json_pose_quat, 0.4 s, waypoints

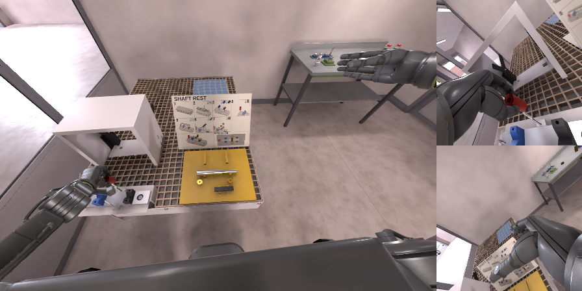R 457 -345 1454, 48 85 -21, 82 -52 -24, 81, tips 13 -10 103, 18 89 104, 3 90 105, -11 90 102, -24 88 86. L 410 387 1087, 26 11 -96, -92 -29 -28, 15, tips 12 -23 104, 20 -51 106, 5 -50 105, -8 -35 47, -18 -35 43. Base. Camera 126 -8 1600, 61 -6 -79, -10 -99 0
{"right": {"position": [0.457, -0.345, 1.454], "rotation": [0.380, -0.715, -0.306, -0.501], "gripper": 0.081, "thumb": [0.013, -0.010, 0.103], "index": [0.018, 0.089, 0.104], "middle": [0.003, 0.090, 0.105], "ring": [-0.011, 0.090, 0.102], "little": [-0.024, 0.088, 0.086]}, "left": {"position": [0.410, 0.387, 1.087], "rotation": [0.124, -0.799, 0.584, -0.071], "gripper": 0.015, "thumb": [0.012, -0.023, 0.104], "index": [0.020, -0.051, 0.106], "middle": [0.005, -0.050, 0.105], "ring": [-0.008, -0.035, 0.047], "little": [-0.018, -0.035, 0.043]}, "base": [0.000, 0.000, 0.000]}

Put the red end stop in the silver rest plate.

{"left": {"position": [0.391, 0.506, 1.106], "rotation": [0.039, -0.852, 0.522, -0.020], "gripper": 0.001, "thumb": [0.014, -0.044, 0.097], "index": [0.018, -0.038, 0.101], "middle": [0.004, -0.041, 0.101], "ring": [-0.009, -0.034, 0.048]}}
